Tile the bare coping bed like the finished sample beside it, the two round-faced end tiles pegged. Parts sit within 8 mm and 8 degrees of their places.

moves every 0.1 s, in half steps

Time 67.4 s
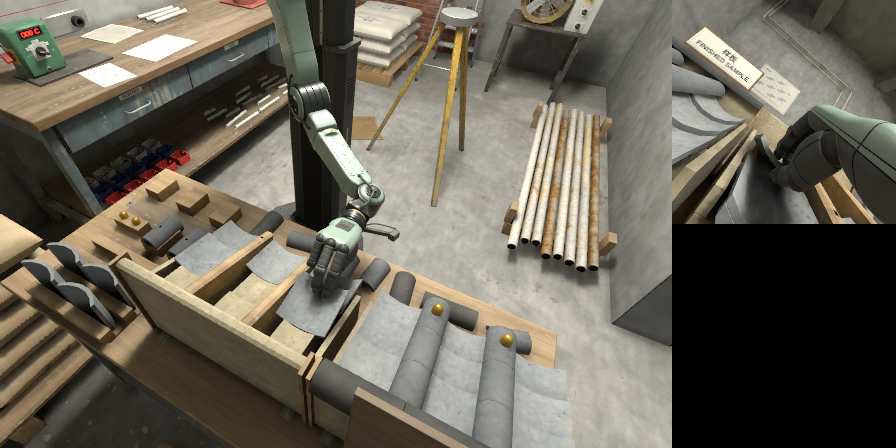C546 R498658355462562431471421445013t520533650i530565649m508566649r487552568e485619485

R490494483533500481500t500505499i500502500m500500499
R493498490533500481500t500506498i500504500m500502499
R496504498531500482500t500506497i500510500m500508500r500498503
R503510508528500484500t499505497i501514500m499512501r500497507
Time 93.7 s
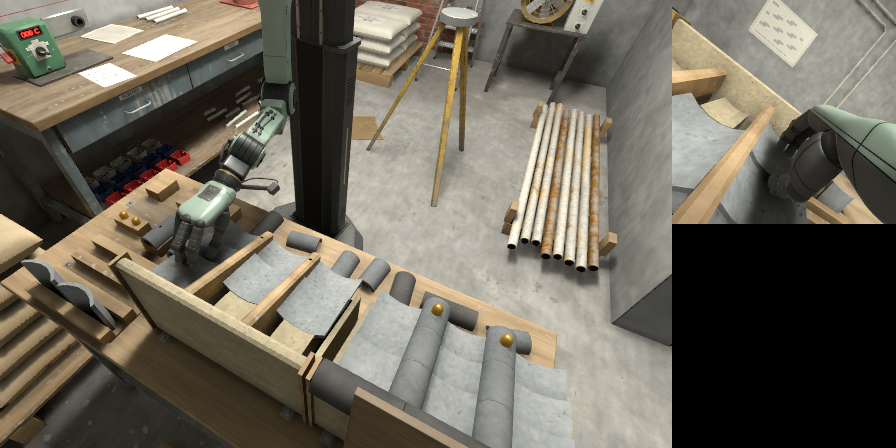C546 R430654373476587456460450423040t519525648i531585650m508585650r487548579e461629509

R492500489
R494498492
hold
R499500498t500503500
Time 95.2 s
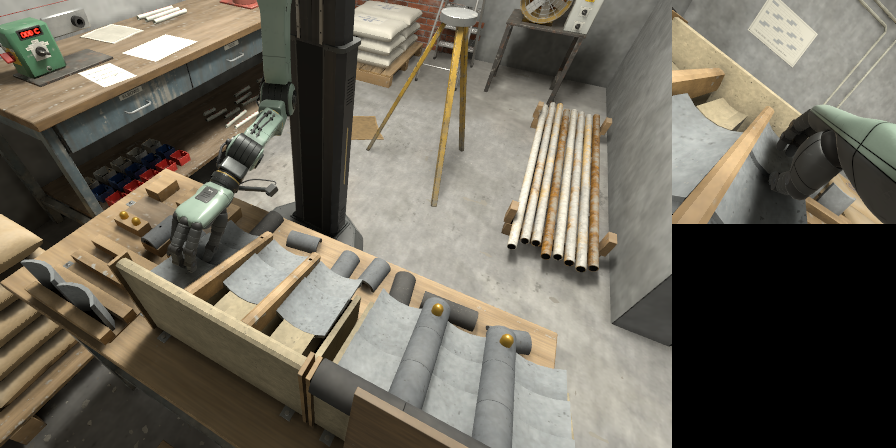C546 R429654372476587456460450423036t519529648i531584650m508584650r487548579e461629507

R497470517502502499500t501507499i499497499m500497499r500500499
R485458523503502498500t501508499i499497499r500500497
R454460521508500494500t500500501i500498500m500498500r500500501
R423472517512498493500t499500500r500500501
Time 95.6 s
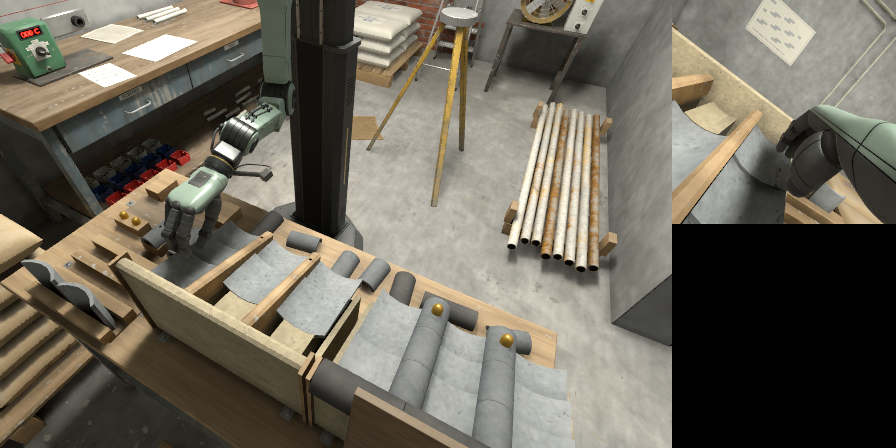C546 R425646376478588459458453422028t520534648i530581649m508581649r487548578e460629508

R403486506514500492500t500509498i500496499m500495499r500500499
R396500499516500491500t500499500i500501500m500501500r500500501
R395506495516500491500i500501501m500501501r500500501
R396508494517500493500
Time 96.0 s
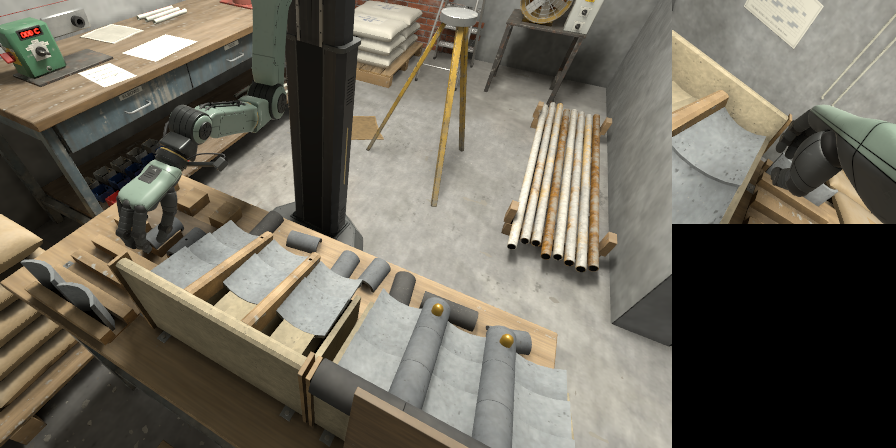C546 R403646377484594469456465417027t520534648i530580650m508581649r487548579e452626498

R398510493517500493500
R398512493516500491500
R396516494514502492500
R396518494515502494500
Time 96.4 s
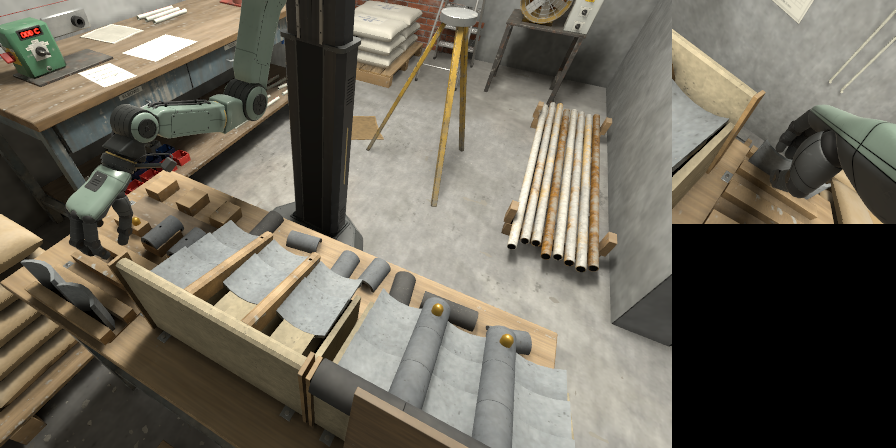C546 R381649376491598481454479414029t520532648i530581650m508581650r487548580e439620486

R399518494515500494500
R402520495515500494500
R409522497514502495500
R417522499512502493500
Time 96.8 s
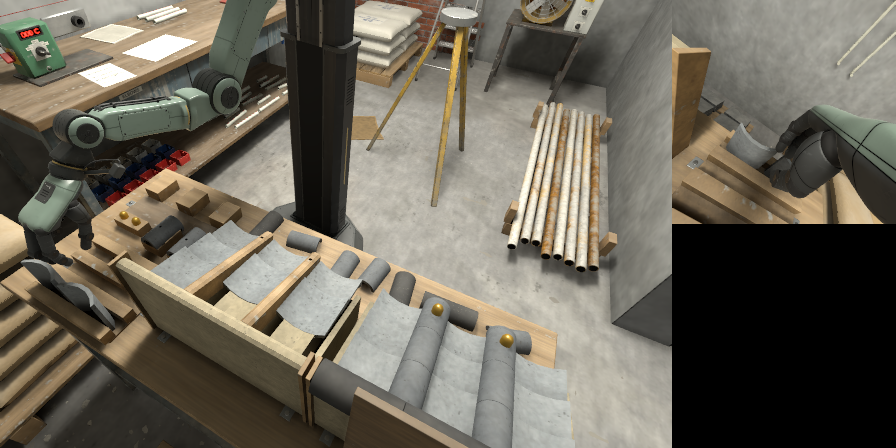C546 R359654375496600493453492412030t520532648i530581650m508581650r487548580e424608475

R426522500509500496500
R434522498506500498500
R443524500506502498500
R448522501504502499500
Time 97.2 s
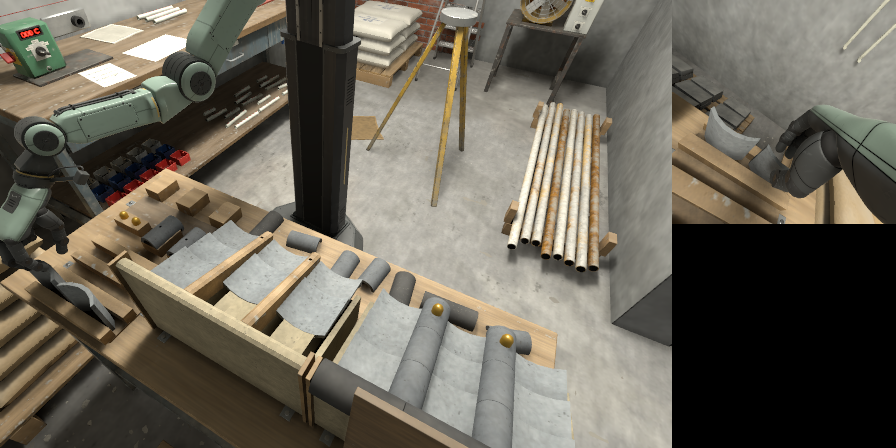C546 R344659375501600499453500412030t520532648i530581650m508581650r487548580e411595468

R461522501
R474516502
hold
hold
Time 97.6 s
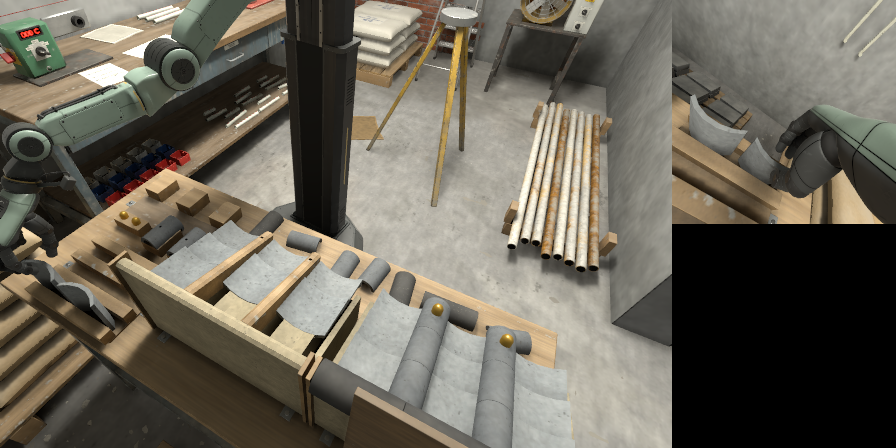C546 R338662375501600500453500412030t520532648i530581650m508581650r487548580e406588466

hold
hold
hold
R500510500t500501500i500497500m500498500
